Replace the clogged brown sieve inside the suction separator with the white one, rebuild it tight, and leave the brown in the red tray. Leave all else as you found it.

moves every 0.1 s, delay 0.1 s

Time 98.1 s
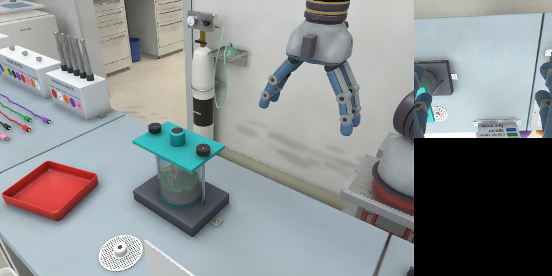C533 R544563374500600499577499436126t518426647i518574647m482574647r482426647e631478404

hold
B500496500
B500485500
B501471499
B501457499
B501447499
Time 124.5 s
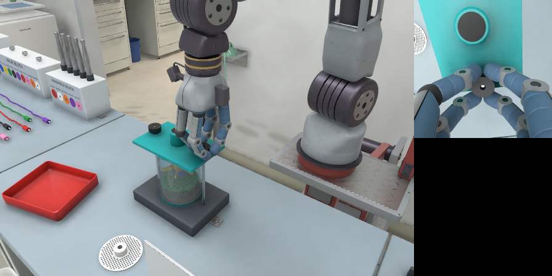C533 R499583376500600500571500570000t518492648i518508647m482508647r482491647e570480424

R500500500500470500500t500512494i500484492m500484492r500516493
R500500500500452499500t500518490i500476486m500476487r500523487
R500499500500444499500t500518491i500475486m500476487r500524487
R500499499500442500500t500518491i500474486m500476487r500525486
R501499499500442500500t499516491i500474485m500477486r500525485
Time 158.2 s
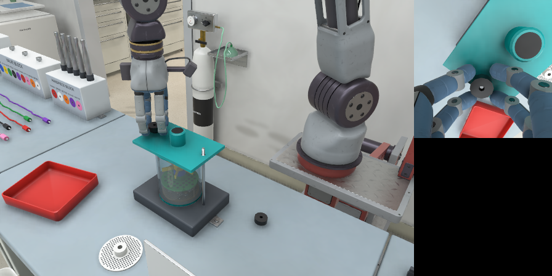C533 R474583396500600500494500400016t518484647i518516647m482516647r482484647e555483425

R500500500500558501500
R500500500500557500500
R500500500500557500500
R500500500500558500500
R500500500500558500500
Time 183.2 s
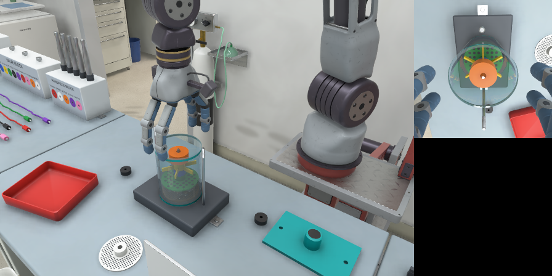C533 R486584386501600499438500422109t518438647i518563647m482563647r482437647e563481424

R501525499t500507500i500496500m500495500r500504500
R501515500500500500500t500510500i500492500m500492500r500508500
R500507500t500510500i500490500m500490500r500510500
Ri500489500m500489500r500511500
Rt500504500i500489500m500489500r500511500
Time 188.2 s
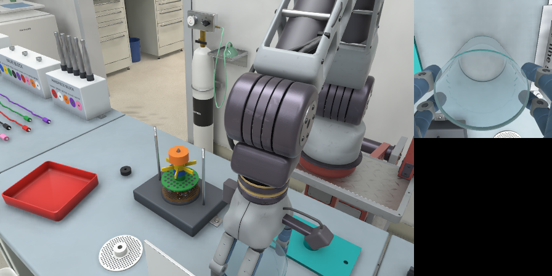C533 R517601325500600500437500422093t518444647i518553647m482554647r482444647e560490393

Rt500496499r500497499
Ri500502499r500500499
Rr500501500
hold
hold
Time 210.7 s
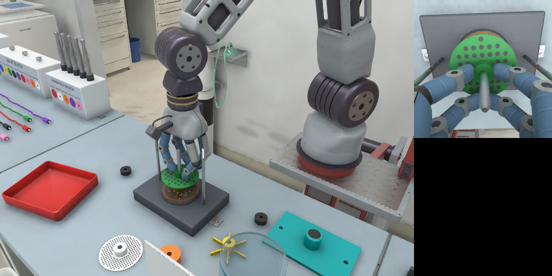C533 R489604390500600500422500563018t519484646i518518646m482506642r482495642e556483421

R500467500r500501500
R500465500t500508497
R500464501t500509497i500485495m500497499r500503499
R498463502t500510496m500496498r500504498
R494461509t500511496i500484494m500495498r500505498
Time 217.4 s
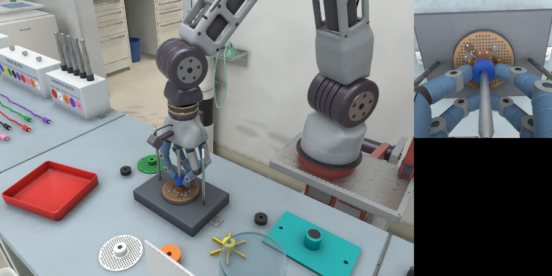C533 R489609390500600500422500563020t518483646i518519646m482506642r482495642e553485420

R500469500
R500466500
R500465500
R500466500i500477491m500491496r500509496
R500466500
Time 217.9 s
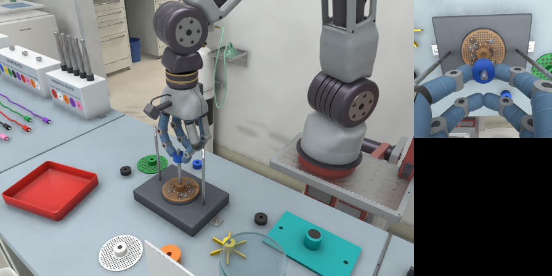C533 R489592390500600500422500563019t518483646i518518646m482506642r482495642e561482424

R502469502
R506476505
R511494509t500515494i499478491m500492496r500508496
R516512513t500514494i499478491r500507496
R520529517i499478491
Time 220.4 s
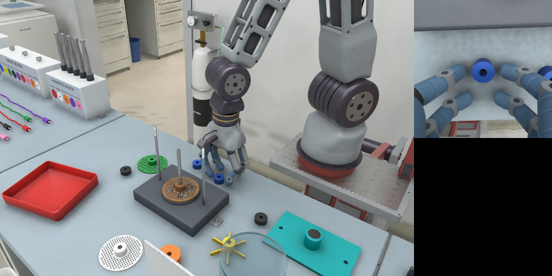C533 R511624408500600500423500563038t519473647i518527647m482522646r482478646e559482425

Ri500499500m500503501
hold
hold
R500493500
R499483499500500499500
R495469496504500497500
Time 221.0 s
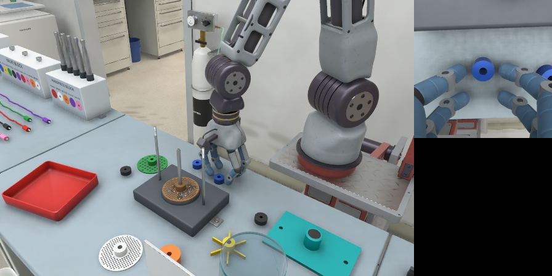C533 R511622408500600500423500563036t519474647i518526647m482525647r482475646e560482426

R489458491508500493500
R481453484511500491500
R474454479512500490500
R471455476513500490500
R471455475513500490500
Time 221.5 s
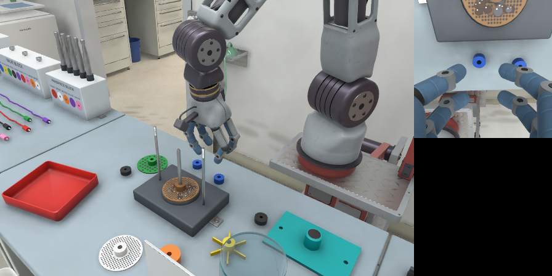C533 R503599401513598516422500563036t519474647i518526647m482525647r482475646e563481424

R472457475512500490500
R473462477511500491500
R478478481509500493500
R483497486507500494500
R490519491506500495500
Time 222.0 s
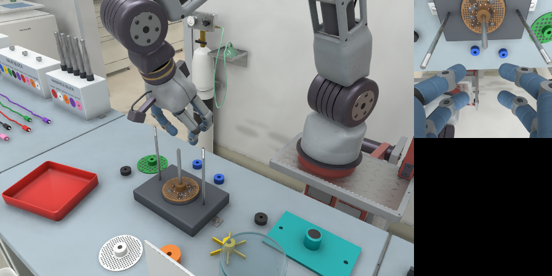C533 R490581391527590534422500563036t519474647i518526647m482525647r482475646e549487414

R495536496505500496500
R498545499
R499547500
R501545500
R501541500t500502500i500498500m500498500r500501501
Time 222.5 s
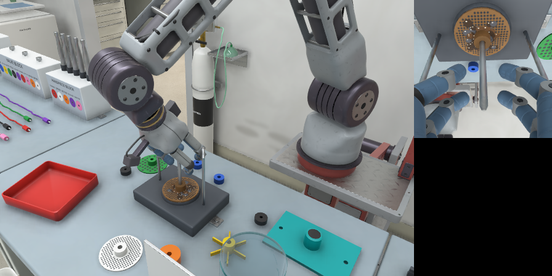C533 R488601389532586539422500563036t519474647i518526647m482525647r482475646e537495406

R500530500t500505500i500495500m500494500r500504501
R500519500t500508500i500491500m500491500r500508500
R500508500t500510500i500489500m500489500r500510500
Rt500505500i500495500m500495500r500506500
Rt500505500i500500499m500495500r500505500
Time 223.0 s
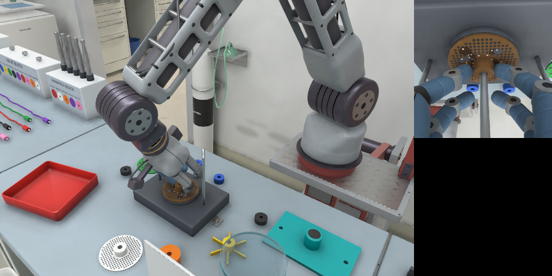C533 R488612389531587539422500563022t519482647i518520647m482516647r482483647e531499402

Rt500506498i500490497m500492497r500508497
Rt500516492i500475489m500478489r500522489
Rt500525487i500462480m500468480r500532481
Rt500525487i500462479
Rt500526487i500462479m500474484r500525485
Rt500527486i500461478m500474484r500526484
R500498500
R500493500
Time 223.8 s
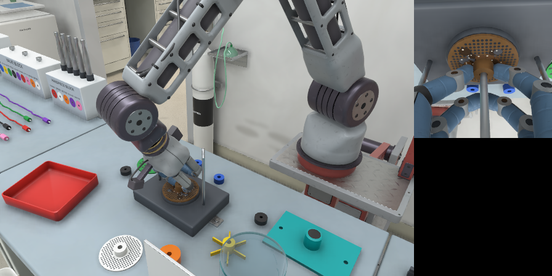C533 R488612389531587539422500563017t518484646i518518646m482504642r482495642e532499402

R500485500t500524488i500465481m500477486r500522486
R500478499i500464481r500523486
R500472499t500525487i500464480m500476485r500524485
R500469500
R499465499i500464481r500523486
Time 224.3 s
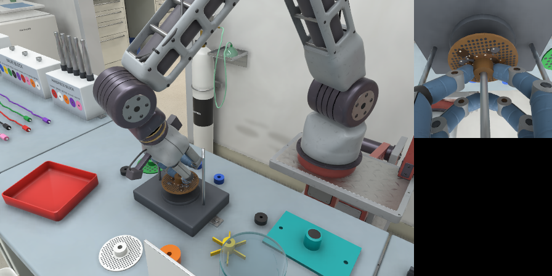C533 R488604389531587539422500563017t518484646i518517646m482504642r482495642e535496404

R499465499m500477486
R500466499
R500468500
R499474499t500524488i499465481
R499481499
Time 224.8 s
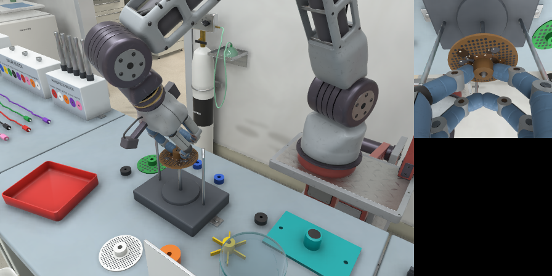C533 R489588389531587539422500563017t518485646i518517646m482504642r482495642e541492408

R500489499i499465481m500478486r500522487
hold
R500503501
Rt501518493i499473488m500485493r500514493
Rt501511496i499483494m500494498r500506498
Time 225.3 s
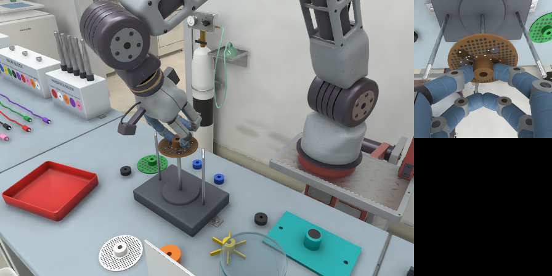C533 R488583389531587539422500563017t518484646i518517646m482504642r482495642e542491409

R500499500t501510496i499484494m500495498r500504498
R500493500500498500500t500510496i499486495m500496498r500503498
R499486500500495500500i499487495m500497498r500503498
R494475500500489500500t500510497i499488496m500497499r500503499
R488468500500483500500t500509497i499488496m500498499
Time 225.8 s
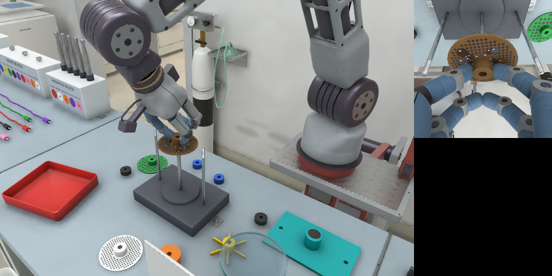C533 R488580389530587540420500560018t519483647i518517646m482505643r482493643e544490409

R476474501500479500500i499488496r500502499
R465488502501478500500i499488496
R456505503501477500500t500510496i499487496m500497499r500503499
R452514504500475500500t500512496i499485495m500495498r500506498
R450521504500473500500t500513495i499483494m500493497r500508497
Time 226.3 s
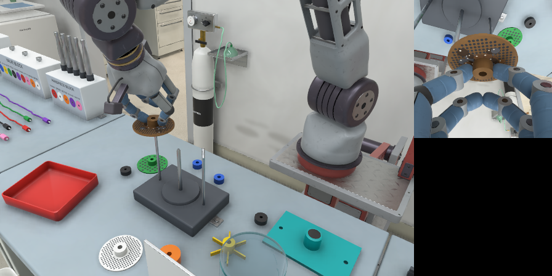C533 R474571390514587548404500528019t519483647i518518647m482506643r482493643e542492408

R451522504500473500500t500514494i499480492m500491495r500510496
R451523504500473500500t500516493i499478491m500489494r500511494
R450522505500473500500t500517492i499476489m500487493r500513493
R451522505500473501500i499476490
R450523505500473501500i499476490r500512494
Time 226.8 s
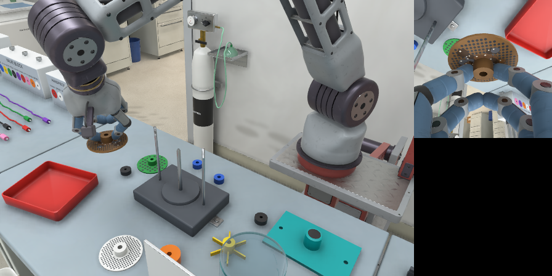C533 R447582392491587549402501480018t519484647i518518647m482505643r482494643e531499405

R451523504500473501500t500516493i499476490
R451524505499473500500
R453525505499473500500
R456531505499473500500
R464539503499472501500
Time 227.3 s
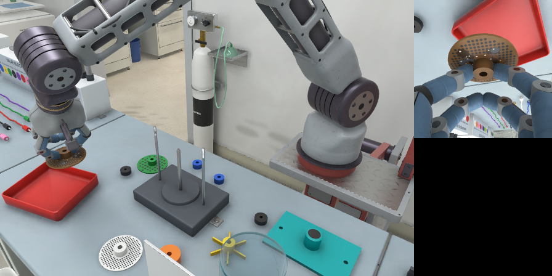C533 R420594395469587539422501437017t518484646i518517646m482505643r482494643e520506406

R473545503499473501500i499476490
R484545502500477501500i499476490
R493540502500482500500i499476490
R499528501499489500500i499476490
R500517501t500512495i499482493m500490496r500509496
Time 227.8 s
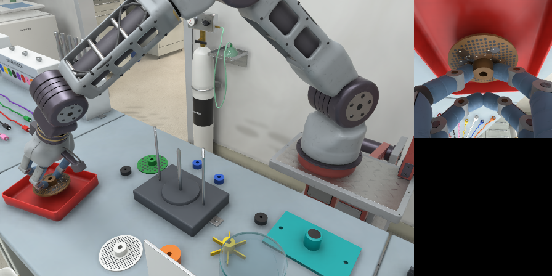C533 R407615396455587523456501410017t518484646i518517646m482505643r482494643e511513409

R500507499t500504499i500494499m500497499r500503499
Rt500499500i500501500m500501500r500499500
hold
Ri500501500
Rt500500499i500501500m500501500r500499500
Rt500497500i500503500m500503500r500497500
Rt500493500i500507500m500510501r500490501
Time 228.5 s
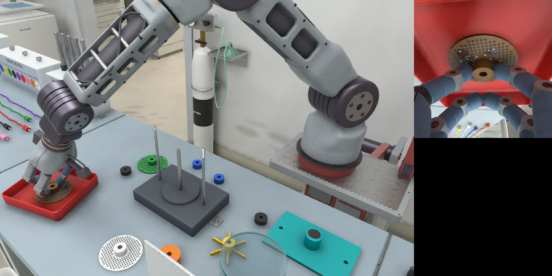C533 R407620396454587520459500409021t518482647i518519646m482507643r482492643e510514409

Rt500490500i500511500m500515502r500486502
Rt500490500i500511501m500514503r500487503
Rt500493500i500509501r500491502
Ri500507501m500505501
Rt500503500i500499500
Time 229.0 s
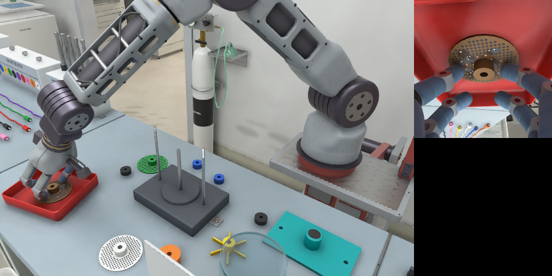C533 R407620396454587520459500409042t518470646i518529646m482523646r482477646e510514409

Rt500505499i500492499m500494499r500506499
Rt500511497i500483496m500485495r500515495
Rt500516495i500475492m500478492r500522492
Rt500499502i500502502m500507502r500493502
Rt500494503i500510504
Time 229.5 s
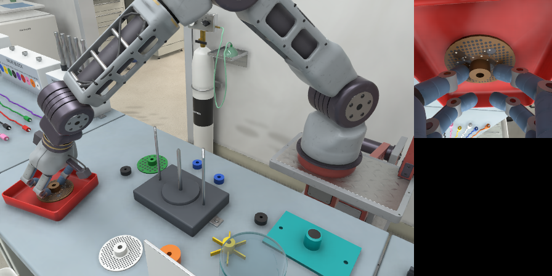C533 R407620396455587520459500409020t518480644i518516643m482511642r482489642e510514409

R500500500t500493503i500512504m500516505
Rt500495501
Ri500506501
R500500500i500505501
R500494500i500505501
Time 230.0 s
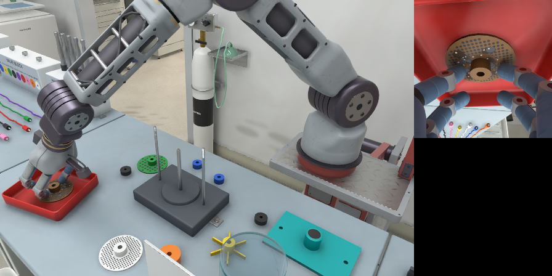C533 R407620396455587520459500409036t518473647i518525646m482525647r482475647e510514409

R501486499t500501500
R505478496500499500500i500499500
R511477490500498500500t500502500
R523485480500498500500i500497500
R534496471500498500500
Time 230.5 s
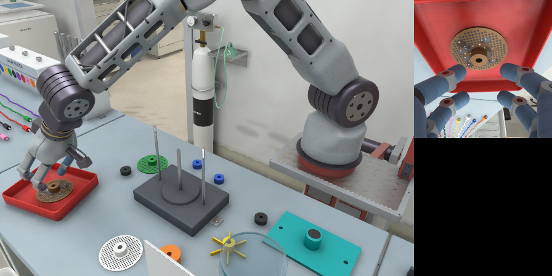C533 R411611393454587519461500408037t518474647i518527647m482525647r482475647e514510409

R540503464500497500500
R543505462500497500500
R544505461500497500500
R544504462500497500500
R544506462500497499500
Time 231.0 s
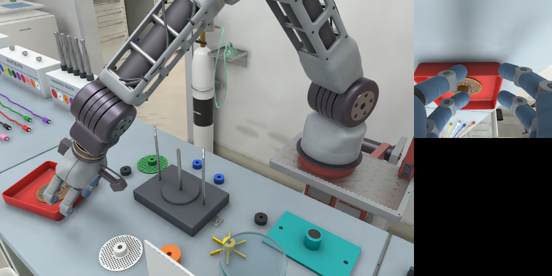C533 R432612374453586517466500406035t518475647i518526647m482525647r482475647e526503402

R543505462500497499500
R542505464500497499500
R538504467500497500500
R528503475500497500500
R518503484
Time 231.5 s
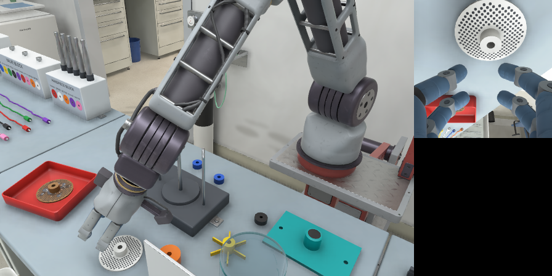C533 R454615355452586515471500404035t518475647i518526647m482525647r482475647e537500393

R508501493
hold
hold
hold
R500506501
R499511501t500503500i500497500m500498500r500502500
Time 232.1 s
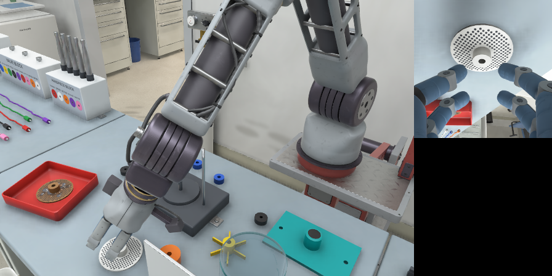C533 R457615352452587514472500404035t518475647i518526647m482525647r482475647e539499392

R499513501t500506500i500493500m500494500r500506500
R500511500t500506500m500491500
R501507500t500506500i500493500m500495500r500506500
R500503500t500506500i500494500m500494500r500506500
Rt500503499i500494498m500496499r500504499
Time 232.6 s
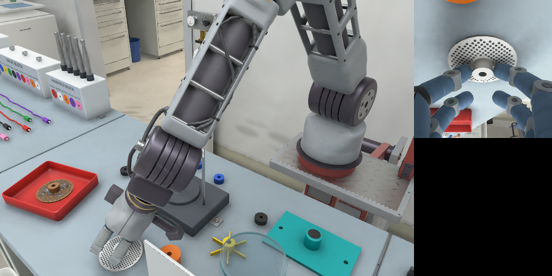C533 R456620353452587514471500404022t518481647i518519647m482518647r482480647e537502390

R500501500t500508497i500487495m500489496r500510496
Rt500512494i500481492m500484493r500515493
Rt500508497i500489496m500493497r500507497
R500499500r500501500
R500493500
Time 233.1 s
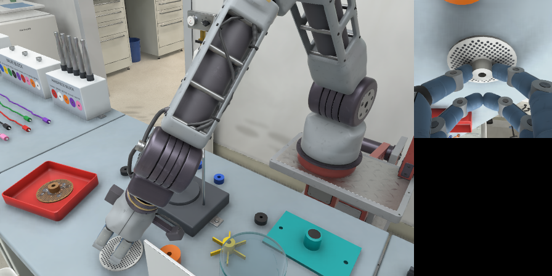C533 R457621353452587514472500404018t518483646i518517647m482506642r482493642e537502390

R500485500
R501471502
R504459505
R509451511
R514452516
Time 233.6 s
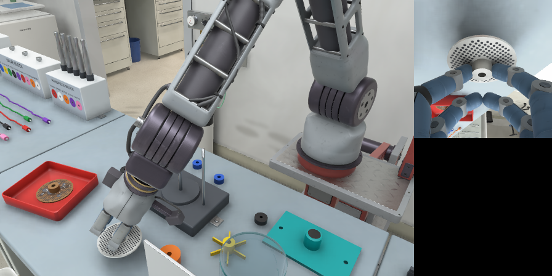C533 R457609354452587514472500404019t518482647i518517647m482507643r482492643e541497394

R520455523
R524461528
R526470531i500490496m500501500
R525479530500504500500t500509496i500488495m500498499r500502499
R521485524500519500500t500508497i500490496m500501500r500500499
